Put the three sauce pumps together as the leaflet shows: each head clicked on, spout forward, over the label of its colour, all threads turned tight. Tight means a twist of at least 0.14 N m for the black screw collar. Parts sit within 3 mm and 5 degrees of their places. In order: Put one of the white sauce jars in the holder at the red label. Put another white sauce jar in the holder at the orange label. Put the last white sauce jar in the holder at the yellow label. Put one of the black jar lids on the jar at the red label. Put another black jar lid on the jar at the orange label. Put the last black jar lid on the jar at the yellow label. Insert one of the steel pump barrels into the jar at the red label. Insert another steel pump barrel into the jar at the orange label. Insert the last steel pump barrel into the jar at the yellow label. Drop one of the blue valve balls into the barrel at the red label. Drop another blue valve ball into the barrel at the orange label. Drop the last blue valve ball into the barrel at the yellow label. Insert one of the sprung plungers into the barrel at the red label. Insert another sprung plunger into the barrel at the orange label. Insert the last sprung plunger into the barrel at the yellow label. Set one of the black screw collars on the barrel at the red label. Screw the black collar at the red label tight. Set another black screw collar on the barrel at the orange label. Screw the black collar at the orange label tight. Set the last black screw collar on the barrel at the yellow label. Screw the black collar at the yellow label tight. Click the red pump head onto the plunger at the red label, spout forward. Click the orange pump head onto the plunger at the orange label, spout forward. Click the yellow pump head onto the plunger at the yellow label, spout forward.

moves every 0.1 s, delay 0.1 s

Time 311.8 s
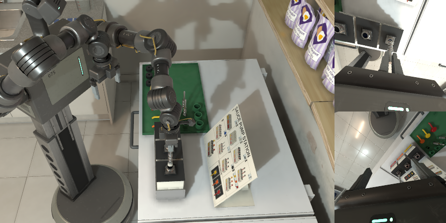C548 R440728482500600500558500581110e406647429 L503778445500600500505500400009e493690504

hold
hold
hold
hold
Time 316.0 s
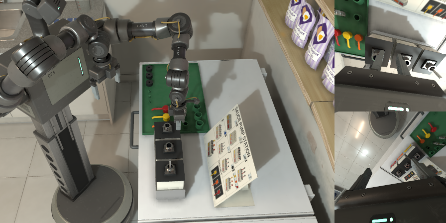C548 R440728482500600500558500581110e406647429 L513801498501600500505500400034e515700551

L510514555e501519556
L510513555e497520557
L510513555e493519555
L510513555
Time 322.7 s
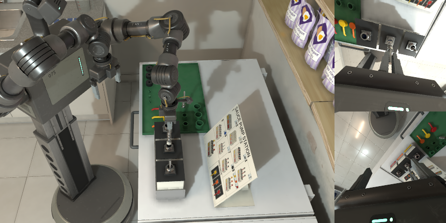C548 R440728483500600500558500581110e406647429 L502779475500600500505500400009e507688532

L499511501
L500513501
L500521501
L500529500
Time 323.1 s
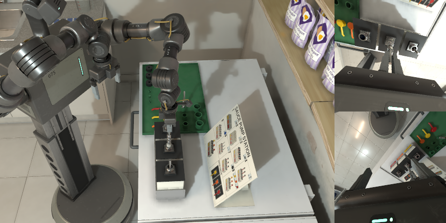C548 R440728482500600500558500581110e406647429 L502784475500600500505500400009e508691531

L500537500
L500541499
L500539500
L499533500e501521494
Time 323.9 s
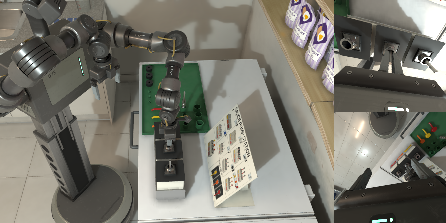C548 R440728482500600500558500581110e406647429 L502808475500600500505500400009e510708527

L500500500
hold
L500500500500500500517
hold
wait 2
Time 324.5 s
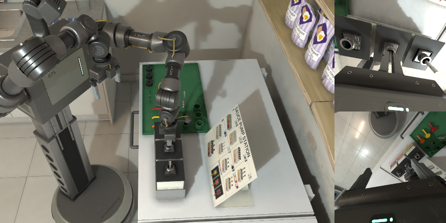C548 R440728482500600500558500581110e406647429 L502808475500600500505500400010e510708527

hold
hold
L500498500
L500487500
L500474501
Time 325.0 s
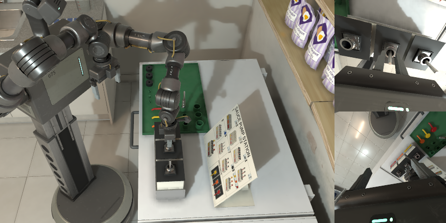C548 R440728482500600500558500581110e406647429 L502808475500600500505500400026e510708527

L501460507
L503456516
L507471532
L510493547500500500508e509491544
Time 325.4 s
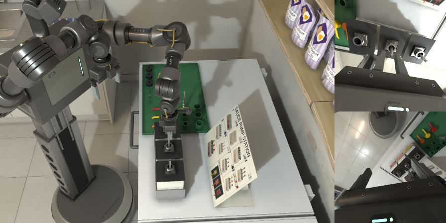C548 R440728482500600500558500581110e406647429 L502794478501600500505500400026e510698532

L512509555
L513514557
L512515555
L511515555
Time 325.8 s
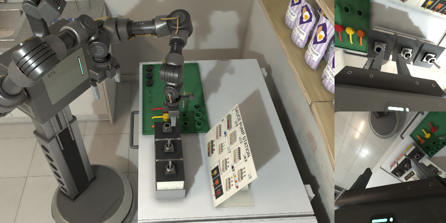C548 R440728482500600500558500581110e407647429 L507795498501600499505499400034e514698552

L511515554
L511515555e496509552
L512515554
L512515554e490517553
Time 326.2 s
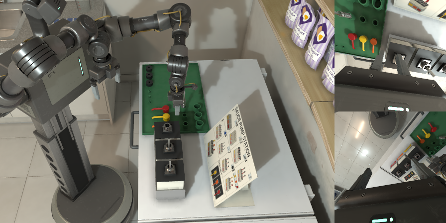C548 R440728482500600500558500581110e407647429 L512801521501600500505500400034e514702575

L512516555e486520554
L512515555
L511514554
L511513553e478515546
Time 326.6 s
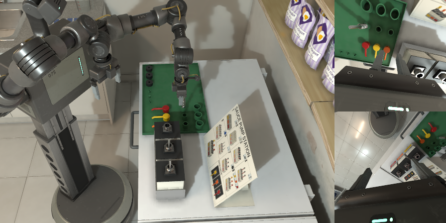C548 R440728482500600500558500581110e407648429 L517808544500600500505500400034e509709597

L511515554
L511515553
L510512544
L507509533
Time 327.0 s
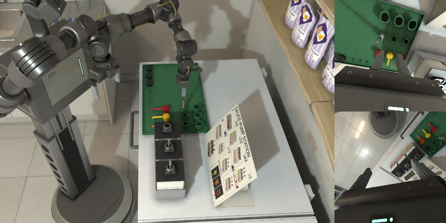C548 R440728482500600500558500581110e406648429 L522813566500600499505499400034e500715615

L504505518
hold
hold
hold
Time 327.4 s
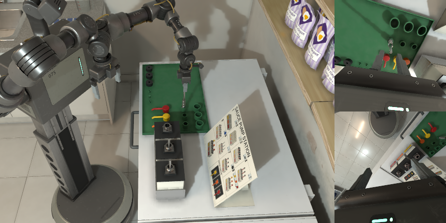C548 R440728483500600500558500581110e406648429 L524816575500600499505499400034e496716620

hold
hold
L500509500
L500518500
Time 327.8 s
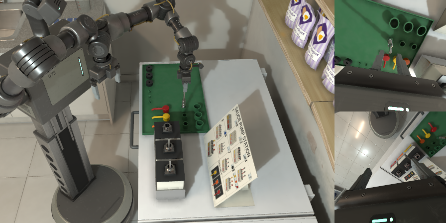C548 R440728482500600500558500581110e406648429 L524816575501600500505500400034e496716620

L499525500
L500527499
L500523500
L500515500500500500500
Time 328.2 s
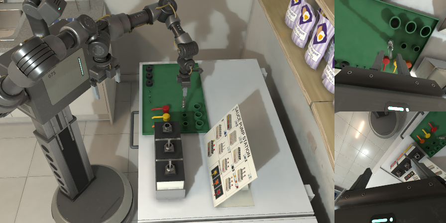C548 R440728482500600500558500581110e406648429 L524825575500600500505500400034e498719617

L499507500
L499502500
hold
L500499500500500500473
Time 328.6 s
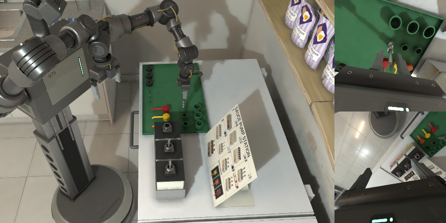C548 R440728482500600500558500581110e406648429 L524830575500600500505500400034e499721615

hold
hold
hold
hold
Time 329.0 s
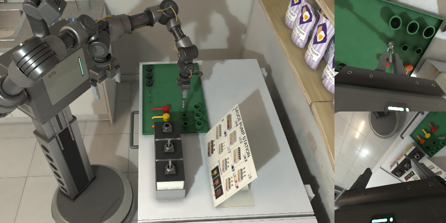C548 R440728482500600500558500581110e406648429 L524829575500600500505500400011e499721615

hold
hold
L500500499500500500497
hold
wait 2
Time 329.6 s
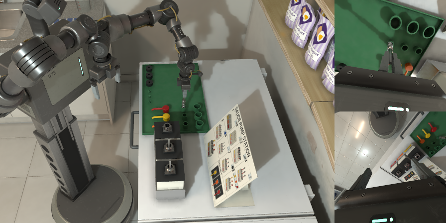C548 R440728482500600500558500581110e406648429 L524829575500600500505500400009e499721615

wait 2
L500486500
L499471499
L498456497
L496449492
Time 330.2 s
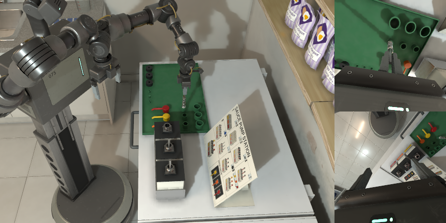C548 R440728482500600500558500581110e406648429 L524822575500600500505500400009e498719617

L492451477
L487458462
L484466453
L483470449e521481468
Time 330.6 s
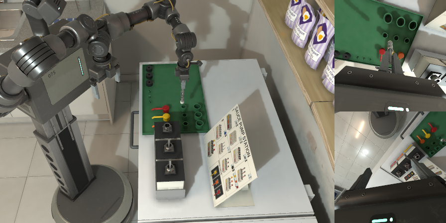C548 R440728483500600500558500581110e406648429 L520803564501600500505500400009e498714617

L483471448e522475462
L482471449e521469455
L482471450e518469455
L482471451e514469453
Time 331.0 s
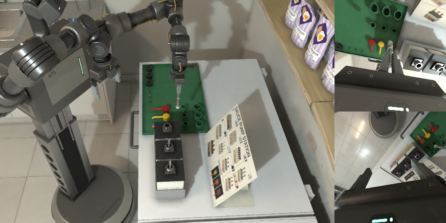C548 R440728482500600500558500581110e406647429 L513791543501600500505500400009e506704602

L482471450e510466451
L482472449e507468449
L482477448e505476448
L482484449e503483447
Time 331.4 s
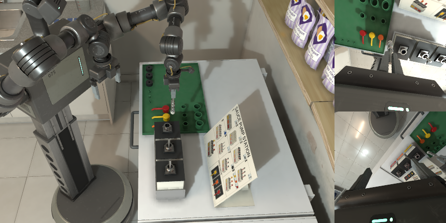C548 R440728482500600500558500581110e407647429 L506779523500600500505500400009e511691582

L485495457
L489503466
L494505482
L498502494
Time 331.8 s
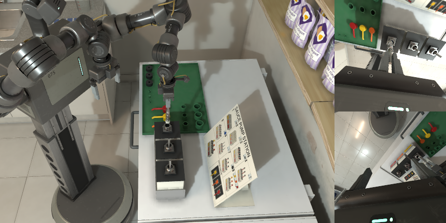C548 R440728482500600500558500581110e407647429 L500778506500600501505500400009e512686562

hold
hold
hold
hold
